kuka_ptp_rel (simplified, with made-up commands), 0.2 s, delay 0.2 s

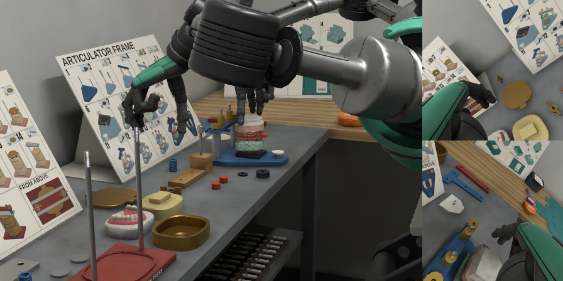R joints 126 46 -117 109 83 -108 146, 486 -261 111, 1 -1 -100, 2 -100 1, 95, tips 15 -7 124, 24 105 124, 6 101 125, -10 40 66, -22 39 59. L joints 125 48 -102 117 72 -74 72, 525 114 174, 0 0 -100, -100 1 0, 73, tips 15 -3 125, 24 -91 126, 6 -91 125, -10 -40 66, -22 -39 60. Torso joints 194. Base. Camera -30 1198 479, 37 -89 -27, -92 -38 -1

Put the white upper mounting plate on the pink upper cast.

R: PTP_REL {A1 0.66, A2 -0.07, A3 -0.43, A4 -7.21, A5 -2.04, A6 1.00, A7 -7.50}
R: GRIP(93.2)
R: SET_index({index_x 0.2, index_y -0.9, index_z 0.1})
L: PTP_REL {A1 -0.02, A2 0.11, A3 -0.02, A4 0.08, A5 -0.04, A6 0.04, A7 0.00}
L: GRIP(73.4)
